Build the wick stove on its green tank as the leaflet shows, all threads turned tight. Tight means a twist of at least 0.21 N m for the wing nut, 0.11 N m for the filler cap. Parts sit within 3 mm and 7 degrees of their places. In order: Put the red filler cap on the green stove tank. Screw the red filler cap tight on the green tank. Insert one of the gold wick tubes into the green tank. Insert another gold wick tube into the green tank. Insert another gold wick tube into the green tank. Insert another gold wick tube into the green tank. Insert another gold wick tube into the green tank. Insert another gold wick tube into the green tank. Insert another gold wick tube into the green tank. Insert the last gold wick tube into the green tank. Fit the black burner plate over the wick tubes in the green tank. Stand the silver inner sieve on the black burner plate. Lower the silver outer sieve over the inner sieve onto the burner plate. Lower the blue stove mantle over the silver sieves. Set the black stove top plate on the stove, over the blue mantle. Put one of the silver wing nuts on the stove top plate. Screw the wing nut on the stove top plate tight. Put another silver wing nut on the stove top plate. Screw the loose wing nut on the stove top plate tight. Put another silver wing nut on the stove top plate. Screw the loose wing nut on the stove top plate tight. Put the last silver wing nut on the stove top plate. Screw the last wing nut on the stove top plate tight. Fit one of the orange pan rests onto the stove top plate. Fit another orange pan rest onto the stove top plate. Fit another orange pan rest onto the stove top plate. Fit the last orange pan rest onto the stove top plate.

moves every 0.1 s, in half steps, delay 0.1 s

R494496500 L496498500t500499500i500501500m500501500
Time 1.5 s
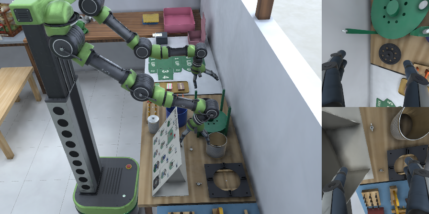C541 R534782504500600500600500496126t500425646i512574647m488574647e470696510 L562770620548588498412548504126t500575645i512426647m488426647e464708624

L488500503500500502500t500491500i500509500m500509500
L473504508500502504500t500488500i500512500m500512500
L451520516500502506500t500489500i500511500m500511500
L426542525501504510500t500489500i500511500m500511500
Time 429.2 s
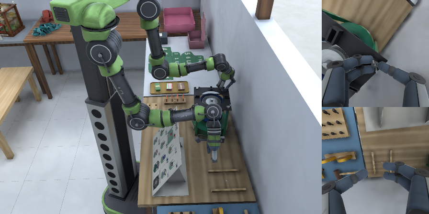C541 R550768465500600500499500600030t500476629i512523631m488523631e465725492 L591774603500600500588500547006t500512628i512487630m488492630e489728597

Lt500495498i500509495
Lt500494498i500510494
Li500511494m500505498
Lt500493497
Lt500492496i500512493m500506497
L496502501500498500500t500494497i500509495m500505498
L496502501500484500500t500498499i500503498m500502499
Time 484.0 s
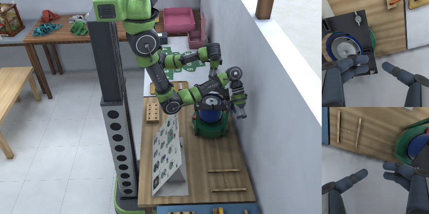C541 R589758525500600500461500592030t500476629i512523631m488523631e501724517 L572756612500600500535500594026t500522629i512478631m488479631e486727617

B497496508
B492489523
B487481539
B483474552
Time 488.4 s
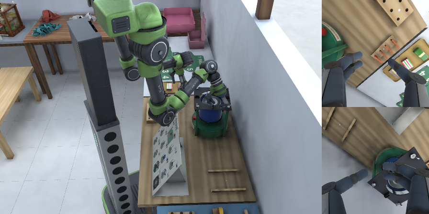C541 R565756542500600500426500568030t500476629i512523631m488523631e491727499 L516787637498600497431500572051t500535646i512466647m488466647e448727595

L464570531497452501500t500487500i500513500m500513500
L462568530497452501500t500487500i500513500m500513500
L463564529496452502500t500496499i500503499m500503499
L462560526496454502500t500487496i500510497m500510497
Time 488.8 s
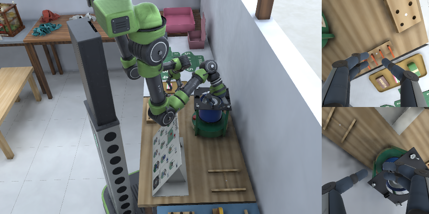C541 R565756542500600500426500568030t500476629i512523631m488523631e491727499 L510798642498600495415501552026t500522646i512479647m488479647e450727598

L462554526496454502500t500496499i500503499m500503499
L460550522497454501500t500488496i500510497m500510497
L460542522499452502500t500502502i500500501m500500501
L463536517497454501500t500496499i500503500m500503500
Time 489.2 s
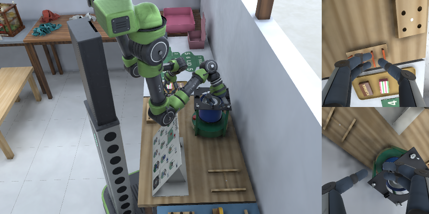C541 R565756542500600500426500568030t500476629i512523631m488523631e491727499 L503809647499600492403501523009t500512643i512486645m488486645e452726602

L468530513496458502500t500490496i500507498m500507498
L474528507496466502500t500504501i500499501m500498501
L481526504497476501500
L487520501500486500500
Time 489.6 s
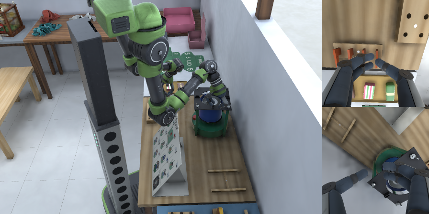C541 R565756542500600500426500568030t500476629i512523631m488523631e491727499 L499814648500599490400500502006t500511643i512488645m488488645e453725605

L493512500500494500500i500497501
hold
hold
hold
L499498497
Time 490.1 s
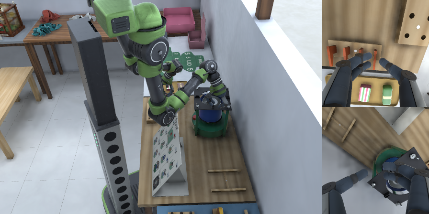C541 R565756542500600500426500568030t500476629i512523631m488523631e491727499 L498816649500599490400500498017t500518645i512484646m488484646e454725606

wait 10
L498514496
L499530494t500497500i500504500m500503500
L500536493t500496500i500505500m500504500
L500532496m500504500
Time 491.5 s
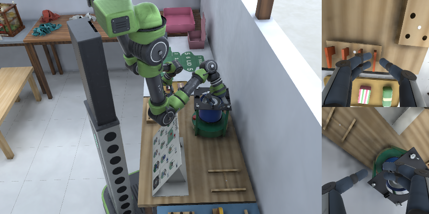C541 R565756542500600500426500568030t500476629i512523631m488523631e491727499 L498819648500599489400500498015t500516645i512485647m488484646e455724607

L499520497t500496500i500505500m500504500
Lt500496500i500505500m500504500
Lt500496500i500505500m500504500
Lt500496500i500505500m500505500
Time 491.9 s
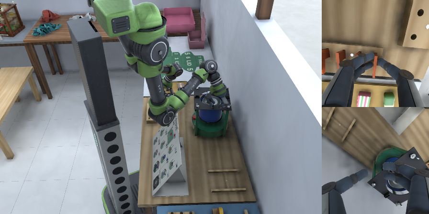C541 R565756543500600500426500568030t500476629i512523631m488523631e491727499 L498823648500599489400500498005t500512645i512490647m488489646e457724608

Lt500501500i500500499m500502500
L498496499t500497498i500503498m500502498
L498486499t500492496i500506497m500505497
L498474499t500489495i500509497m500507497
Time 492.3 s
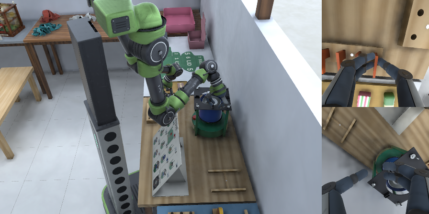C541 R565756542500600500426500568030t500476629i512523631m488523631e491727499 L498823648500599490400500498003t500512645i512491646m488491646e456724608

R498498499 L498466499
L498468499
L498478499
Li500508496m500507497
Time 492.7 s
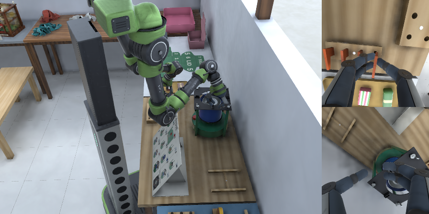C541 R565756543500600500426500568030t500476629i512523631m488523631e491727499 L498818648500599490400500498001t500510644i512492647m488491646e454725606

hold
hold
L509480501500496496500
L523462505500492488500
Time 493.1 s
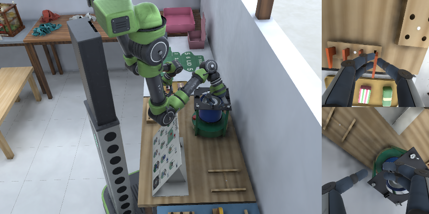C541 R565756543500600500426500568030t500476629i512523631m488523631e492727499 L498817648500599490400500498001t500510644i512492646m488491646e454725606

L546454510501484479500
L564456515501476472500
L583458515503468469500
L591460513503464469500
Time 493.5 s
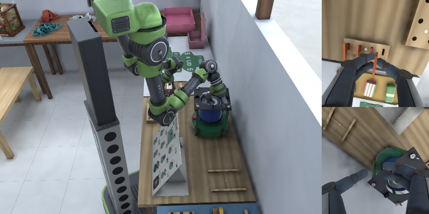C541 R565756543500600500426500568030t500476629i512523631m488523631e491727499 L507810650514599491402512487001t500510644i512492646m488491646e453725606

L595460508504462472500
L596460502503460473500
L597454493504456479500
L598450484502454482500
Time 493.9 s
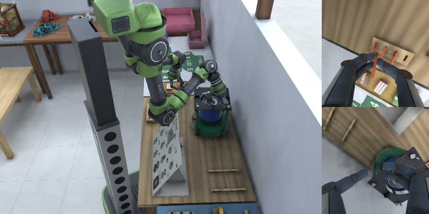C541 R565756543500600500426500568030t500476629i512523631m488523631e492727499 L524803652531595499411529466001t500510644i512492646m488491646e456724607

L596444475502454485500
L597440469502454489500
L597436459500452493500
L595432451498452496500
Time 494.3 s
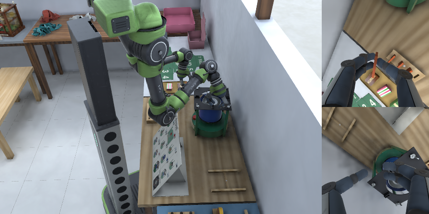C541 R565756543500600500426500568030t500476629i512523631m488523631e491727499 L539795649537592509424536446001t500510644i512492646m488491646e460723607

L592428440496452500500
L586424431494452501500
L582422422491454504500
L580422415488454504500
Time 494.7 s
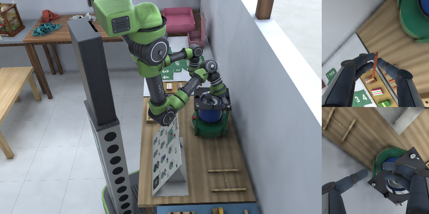C541 R565756543500600500426500568030t500476629i512523631m488523631e491727499 L558781638533593519446535423001t500510644i512492646m488491646e471719606

L574424409487456506500
L570426405487458506500
L566428400484462506500
L562430395484464506500t500492497
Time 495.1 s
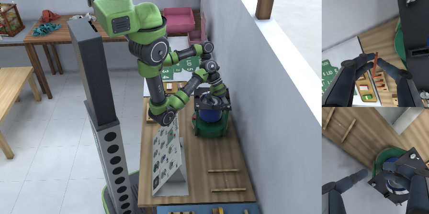C541 R565756543500600500426500568030t500476629i512523631m488523631e491727499 L571768622524595519467527409001t500510644i512492646m488491646e481715603

L558434390484468506500
L553440387484470506500
L548450383481472507500
L542462385481474507500
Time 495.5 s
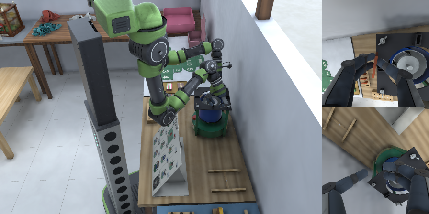C541 R565756542500600500426500568030t500476629i512523631m488523631e491727499 L580758605518597515483518403001t500510644i512492646m488491646e489711599

L535484399485480505500
L524508421490486505500
L513526454
L504534479
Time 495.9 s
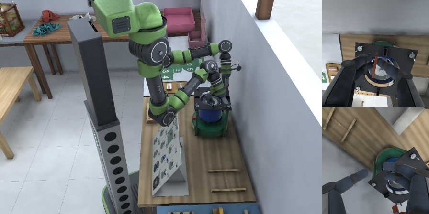C541 R565756542500600500426500568030t500476629i512523631m488523631e491727499 L588755585511599508496508400001t500510644i512492646m488491646e496705594

L499526494
hold
L497502501499500497500
L497498501
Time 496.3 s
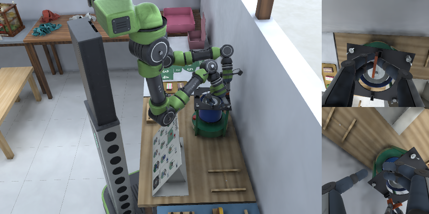C541 R565756542500600500426500568030t500476629i512523631m488523631e491727499 L588760584511599507497508400001t500510644i512492646m488491646e496705593

hold
hold
hold
hold
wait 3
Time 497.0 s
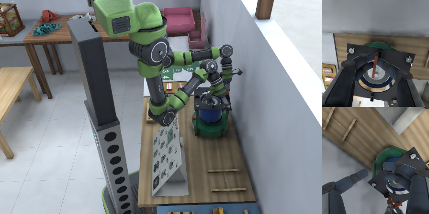C541 R565756542500600500426500568030t500476629i512523631m488523631e491727499 L588760584512599507497508400001t500510644i512492646m488491646e495706593

L494496501
hold
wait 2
L497500493499500502500m500508496
L496500488498498503500
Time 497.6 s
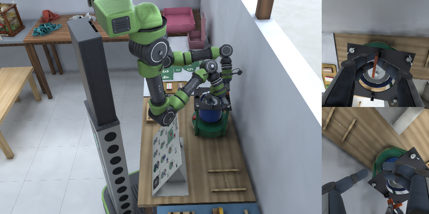C541 R565756542500600500426500568030t500476629i512523631m488523631e491727499 L588759584512599507497507400001t500510644i512492646m488491646e495706593

L497504486
L498506489498498503500
L497508493499500502500
L498506496
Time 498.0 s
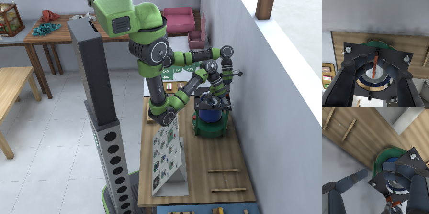C541 R565756542500600500426500568030t500476629i512523631m488523631e491727499 L588761582510599506498506400001t500510644i512492646m488491646e496705593

L497506498
L497506501
hold
hold
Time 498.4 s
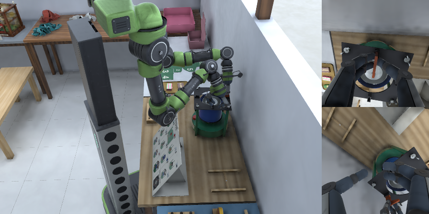C541 R565756542500600500426500568030t500476629i512523631m488523631e491727499 L588762582510599506498506400001t500510644i512492646m488491646e496705593

hold
hold
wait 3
L497502501
L497506501
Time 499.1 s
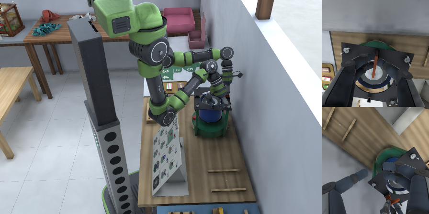C541 R565756542500600500426500568030t500476629i512523631m488523631e491727499 L588762582510599506498506400001t500510644i512492646m488491646e496705593

L497508501
L496508500t500494498i500506498m500506498
L496506500t500498499i500502499m500502499
L496504500t500501500i500499500m500499500
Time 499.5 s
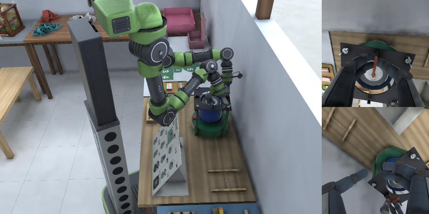C541 R565756542500600500426500568030t500476629i512523631m488523631e491727499 L588764582510599506498506400002t500510645i512492646m488491646e496705593

L497502501t500502500i500498500m500498500
Lt500503500i500497500m500497500
Lt500504500i500496500m500496500
L498494499t500507500i500492500m500494500
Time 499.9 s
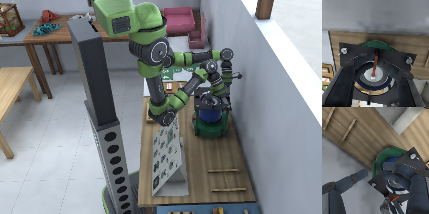C541 R565756542500600500426500568030t500476629i512523631m488523631e491727499 L588764582509599506498506400006t500513645i512490646m488489646e496705593

L498476499t500505500
L496456502t500502500i500496500m500497500
L493442515503502499500
L489444533507508497500
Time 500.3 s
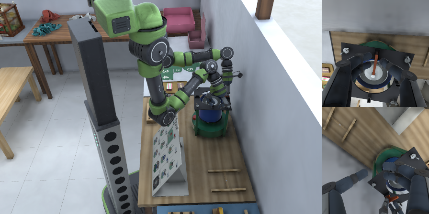C541 R565756542500600500426500568030t500476629i512523631m488523631e491727499 L588760582510599506498506400018t500518645i512483646m488484646e496705593

L482462566513516494500
L475484595518524490500
L465508615521530490500
L459524621522536488500
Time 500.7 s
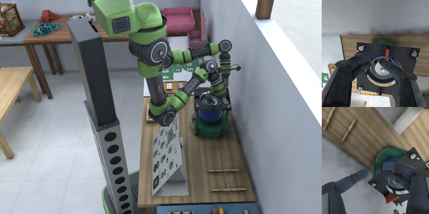C541 R565756542500600500426500568030t500476629i512523631m488523631e491727499 L585754594515598513488515402017t500518645i512483646m488484646e492708597

L451540618521538490500
L450550613521540490500
L443558606520540491500
L437564600517542492500
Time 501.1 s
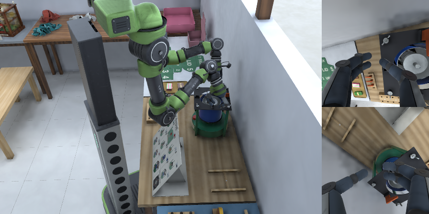C541 R565756542500600500426500568030t500476629i512523631m488523631e491727499 L577761615526595520467528410017t500518645i512483646m488483646e484714602

L430568593513542494500
L427572586510544495500
L420574577508544498500
L416576570506546502500
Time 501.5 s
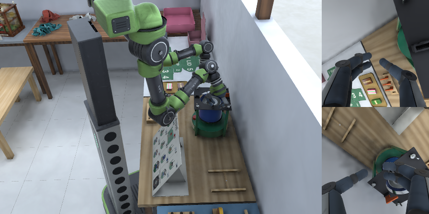C541 R565756542500600500426500568030t500476629i512523631m488523631e491727499 L567772630534592520449535421017t500518645i512483646m488483646e476717605

L411576562504546505500
L408576553502546508500
L404574543501546513500
L404570536500544514500
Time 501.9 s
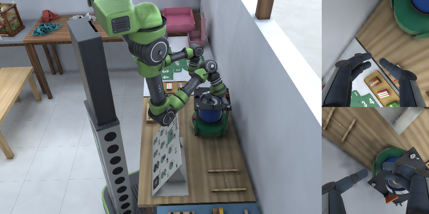C541 R565756543500600500426500568030t500476629i512523631m488523631e491727499 L550787642536593511427535442017t500518645i512483646m488483646e466721607

L404566529500542519500
L403564522499542521500
L404560517501540524500
L405558511501540524500
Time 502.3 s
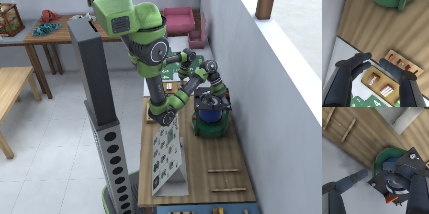C541 R565756543500600500426500568030t500476629i512523631m488523631e491727499 L536798647529596503412528460017t500518645i512483646m488483646e463722608

L408554508502538527500
L411552503503536528500
L420546499505532527500
L431542497506528525500
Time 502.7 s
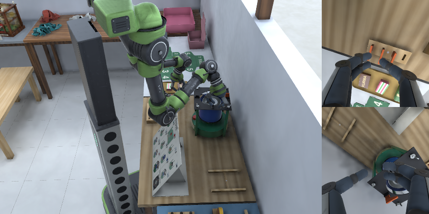C541 R565756543500600500426500568030t500476629i512523631m488523631e491727499 L519808649514599498402513483017t500518645i512483646m488483646e460723608

L448534496504520519500
L464528496503514514500
L481518497
hold
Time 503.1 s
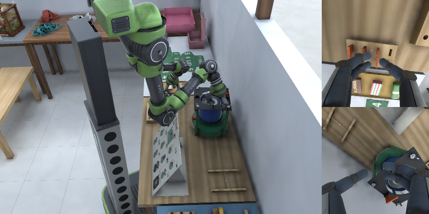C541 R565756543500600500426500568030t500476629i512523631m488523631e491727499 L508816649501600499400501497017t500518645i512483646m488483646e460723607

L497502498502500501500
L498498499
hold
hold
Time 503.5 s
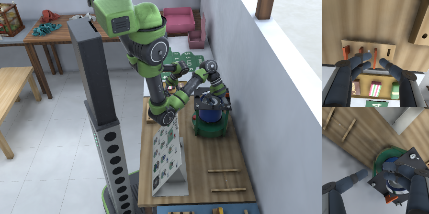C541 R565756543500600500426500568030t500476629i512523631m488523631e491727499 L508816649500600500400500498017t500518645i512483646m488483646e460723607

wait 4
L501500498
hold
hold
L498498499
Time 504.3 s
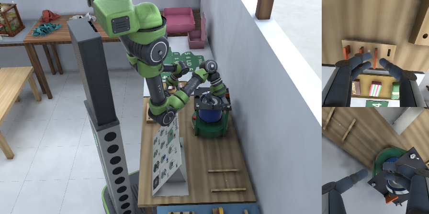C541 R565756543500600500426500568030t500476629i512523631m488523631e491727499 L508816649500600500400500498017t500518645i512483646m488483646e460723607

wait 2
L496514495
L497528493t500498500i500504500m500503500
L497536493t500497500i500505500m500504500
L499532497
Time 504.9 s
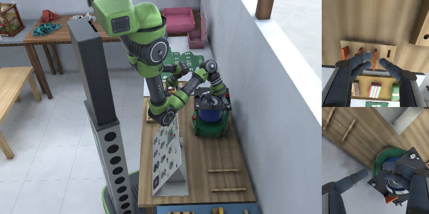C541 R565756543500600500426500568030t500476629i512523631m488523631e491727499 L508820648500600500400500498015t500517645i512485647m488485646e462722608

L498522499t500497501i500505500m500504500
Lt500497501i500505500m500504500
Lt500496500i500505500m500504500
Lt500495500i500505500m500504500
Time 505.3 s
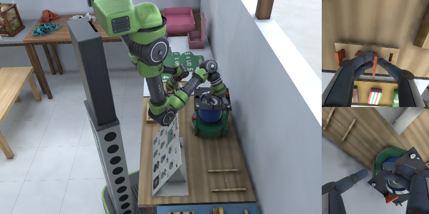C541 R565756543500600500426500568030t500476629i512523631m488523631e491727499 L508823648500600500400500498006t500513646i512490647m488489646e463722609

Lt500495500i500501500m500504500
L499496497t500501500m500504500
L499484497t500497498i500504498m500502499
L498472499t500492496i500508496m500505497
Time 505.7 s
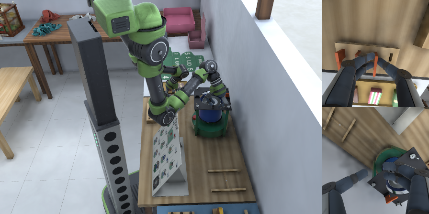C541 R565756543500600500426500568030t500476629i512523631m488523631e491727499 L508823648500600500400500498004t500512646i512491647m488491647e463722609

L498466499t500488495i500510496m500506497
L497468498m500507497
L497478498
L498488499
